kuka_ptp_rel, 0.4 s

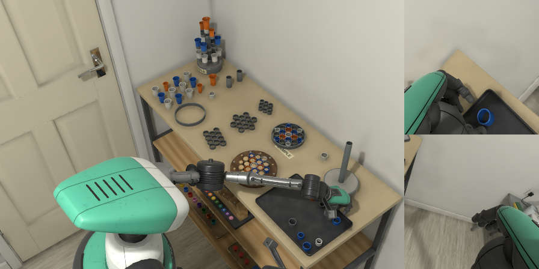R joints 77 68 -43 129 69 -95 52, 455 -230 262, 0 0 -100, 100 0 0, 96, tips 15 -12 123, 21 106 124, 4 106 125, -13 107 122, -28 104 102. L joints 69 16 -52 62 26 -69 42, 710 111 51, 3 0 -100, -99 -9 -3, 26, tips 15 -19 125, 15 -75 126, 6 -44 74, -10 -40 66, -21 -39 60. Torso joints 221. Base. Camera 154 -680 1395, 11 69 -71, 97 -23 -8

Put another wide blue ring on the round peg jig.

R: PTP_REL {A1 -0.10, A2 0.14, A3 0.03, A4 -0.07, A5 0.04, A6 0.18, A7 -0.12}
L: PTP_REL {A1 0.10, A2 -0.78, A3 -0.19, A4 -1.38, A5 -0.29, A6 0.74, A7 -0.02}
L: GRIP(26.0)
